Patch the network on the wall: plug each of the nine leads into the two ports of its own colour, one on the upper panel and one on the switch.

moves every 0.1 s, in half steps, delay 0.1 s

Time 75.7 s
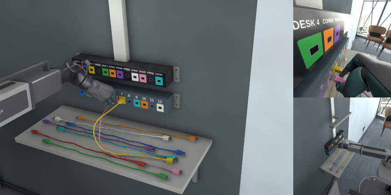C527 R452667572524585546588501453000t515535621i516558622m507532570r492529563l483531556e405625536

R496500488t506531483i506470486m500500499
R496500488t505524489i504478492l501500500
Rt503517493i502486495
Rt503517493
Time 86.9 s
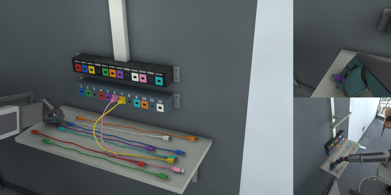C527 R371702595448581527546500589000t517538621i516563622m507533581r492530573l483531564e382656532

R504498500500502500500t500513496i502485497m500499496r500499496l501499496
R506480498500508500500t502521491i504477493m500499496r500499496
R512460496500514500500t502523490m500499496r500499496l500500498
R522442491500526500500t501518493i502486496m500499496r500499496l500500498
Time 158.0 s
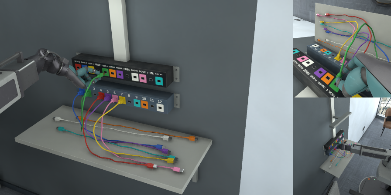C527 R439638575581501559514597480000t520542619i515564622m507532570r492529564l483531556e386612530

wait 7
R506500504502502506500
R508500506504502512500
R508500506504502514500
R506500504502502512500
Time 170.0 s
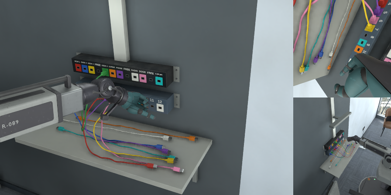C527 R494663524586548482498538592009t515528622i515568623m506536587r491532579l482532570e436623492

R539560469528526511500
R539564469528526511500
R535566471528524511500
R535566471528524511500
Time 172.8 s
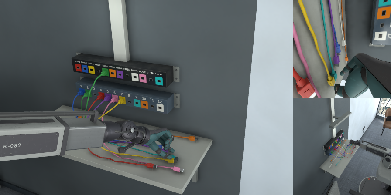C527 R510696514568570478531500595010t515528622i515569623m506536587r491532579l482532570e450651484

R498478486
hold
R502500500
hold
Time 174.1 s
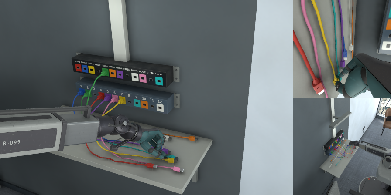C527 R502698513566568468528517594000t515536621i516559622m506536586r491531578l482532570e445650488

R500512500r500500501
R500504498
R496500492
R495500484
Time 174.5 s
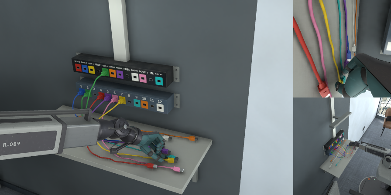C527 R501701513566568468528517594002t515533622i516563622m506537587r491531579l482532570e444652488

R493500480
R495500482
R496500490
R500496496
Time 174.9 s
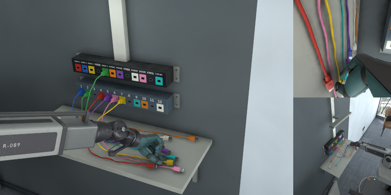C527 R500701510566568468528517594002t515532622i516563622m506537587r491531579l482532570e443652485

R508482500502498500500
R516466501508498498500t500498500i500502500
R528458497514496496500t500495500i499505500
R536462491520494497500
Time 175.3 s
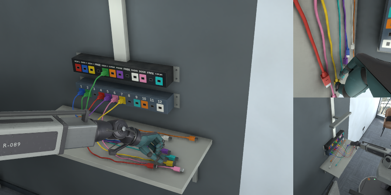C527 R501698509567568470528514595003t515532622i516563622m506537587r491531579l482532570e444649483

R536472491520494497500
R530482493516498497500i500501500
R516492497508500496500
R506498498
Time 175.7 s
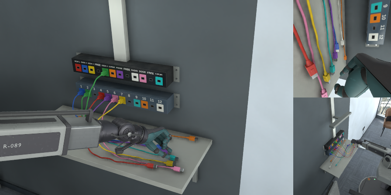C527 R508691508569570481525501597009t515528622i515568623m506537587r491531579l482532570e449646477

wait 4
R500500502
hold
R500500502
hold
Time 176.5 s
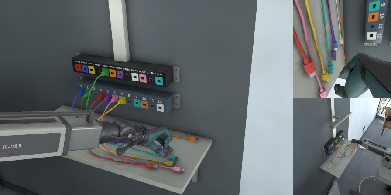C527 R508691507570569482525500597009t515528622i515567623m506537587r491531579l482532570e449647476

hold
R496510502500502500500t500502500i500498500
R492518504500506500500t500503500m500500499r500500499l500501500
R492522504500508500500t501511497i501490498m500499496r500499496l501500498
R494524504500508500500t500501500i500499500m500500499r500500499l500501500
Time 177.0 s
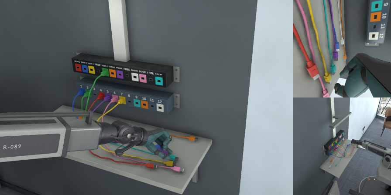C527 R507693508569569480527500596006t515530622i515566623m506537587r491531579l482532570e448648477

R496526502500506500500t500504499i500495499r500500499
R496526502500504500500t499496502i499506501m500500502r500500501
R498522502t500499500i500502500
R498520502t501506498i501495499m500499498r500499497l501500499
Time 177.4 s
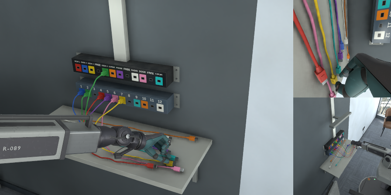C527 R506698508569569478531500595002t515532621i516564622m506536586r491531578l482532570e447652479

R498520502t500498500i500501500m500500501r500500499l501500501
R500518502t500497501m500500501
Rt500497501i499505501
R502504500t500506499i500497500m500500499r500500499l501500500
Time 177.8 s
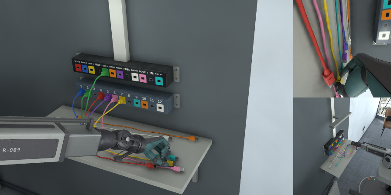C527 R506702508569569478531500595004t515531621i516565622m506536587r491531578l482532570e446656479

Rt501513496i501489498m500498496r500499496l501499497
Rt500501501i500501500m500501500r500500499l500500501
Ri500499500m500501501
Rt501505498i502491498m500501500r500500499l500500501
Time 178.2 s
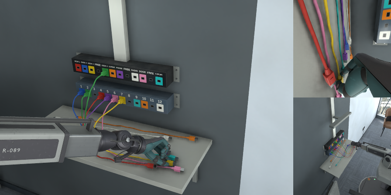C527 R506702508569569478531500595000t515536621i516563622m506536585r491531577l482532569e446656479

Rt502514494i503482495m500498496r500499496l501500497
Rt502511496i502488497l502499496
Rt501508498i501491498m500498496r500499496l502500496
Rm500498496r500499496l502500496
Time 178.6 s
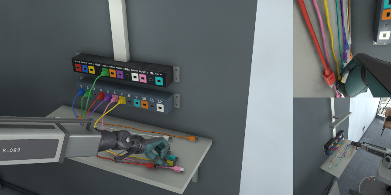C527 R506702508569569478531500595000t515536621i516560622m506535583r491530574l482531566e446656479

Rt501509497i501490497m500499496r500499496l501500496
Rt501510496m501499496r500499496l501499496
R500498502t502513495i502488497m501499496r500499496l501500496
R496480506496498500500t503518492i503482494m500499496r500499496
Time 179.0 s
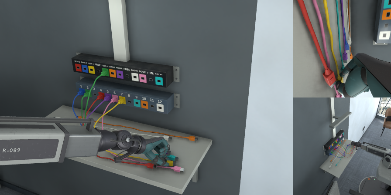C527 R506702508569569478531500595000t515536621i516560622m507533578r492529570l483531561e446656479

R490458512492494498500t503519492i504480493m500499496r500499496l500500497
R477432525482486495500t503521491i504478492m500499496r500500496l500500498
R465416535474480493500t503522491i503477492m500500496r500500496
R457410545472478491500t504523490
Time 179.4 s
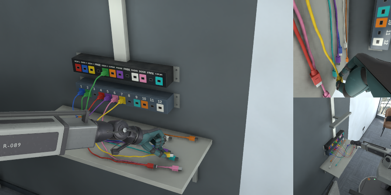C527 R503692511572566476525508597000t514536621i517559622m507532573r492528566l483531557e444649481

R452412546472476489500t505526487i505474489m500501498r500500497
R450414548470476491500t506531484i505472488
R448414550470476491500t507534481i506469485m500500499
R448414552470476491500t507535480i507467483
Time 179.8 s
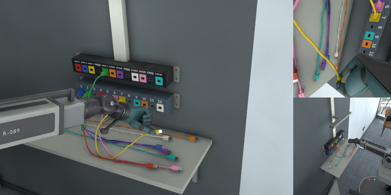C527 R492673521580555476509527596000t514536621i517558622m507533570r492528565l483531557e435633489

R448416552470476491500
R446418554470476493500
R448420554472476493500
R448422554470476491500
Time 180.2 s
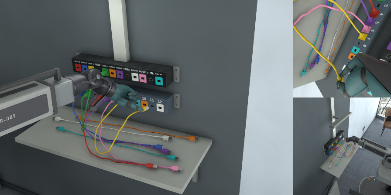C527 R481655532587546480495547588000t514536621i516558622m507532570r492528565l483531557e426617499

R448428552470476491500
R442436554470476491500
R434442556470476491500
R426450560470476489500
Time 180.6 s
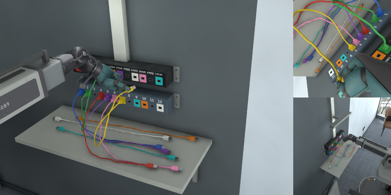C527 R469640543592536487485565574000t514536621i516558622m507532570r492528565l483531557e417604509

R420456563472478489500
R416464565474480489500
R412470565474482489500
R410474563474482489500
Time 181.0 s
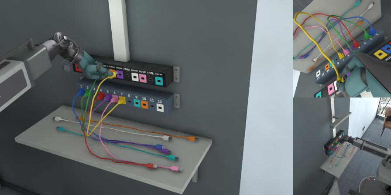C527 R452630557596527496480580556000t514536621i516558622m507532570r492528565l483531557e403597522

R410478563474482489500
R410484565474480487500
R410490565474480487500
R410496563474480485500
